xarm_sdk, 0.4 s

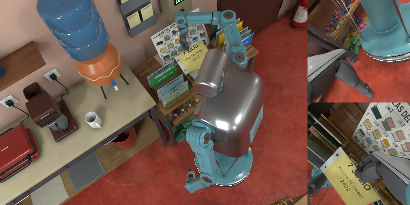R 444 -338 973, -70 35 -62, 56 -25 -79, 0, tips 19 53 118, 21 66 127, 4 62 127. L 104 322 407, -8 12 -99, -57 81 14, 96, tips 15 12 123, 21 -106 124, 4 -106 125. Base. Camera -131 630 2327, 37 -33 -87, -85 -51 -17
right.set_servo_cartesian([443.8, -337.8, 973.3, -128.2, -1.3, 64.2])
right.set_gripper_position(0)
right.move_thumb(19.3, 52.7, 118.1)
right.move_index(20.9, 66.2, 127.4)
right.move_middle(4.4, 62.5, 126.8)
left.set_servo_cartesian([104.2, 322.2, 406.6, 171.9, 0.2, -145.2])
left.set_gripper_position(850)
left.move_thumb(15.2, 12.0, 123.1)
left.move_index(21.2, -105.6, 124.2)
left.move_middle(4.1, -106.2, 125.3)
base.move(0.0, 0.0, 0.0)

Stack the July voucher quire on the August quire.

right.set_servo_cartesian([407.8, -390.1, 909.2, -115.7, -7.5, 66.5])
right.set_gripper_position(5)
right.move_thumb(20.1, 65.3, 111.2)
right.move_index(21.0, 56.7, 124.8)
right.move_middle(4.6, 56.9, 124.8)
left.set_servo_cartesian([104.4, 322.4, 406.5, 171.9, 0.2, -145.2])
left.move_thumb(15.1, 11.9, 123.1)
base.move(0.1, -0.1, 0.0)
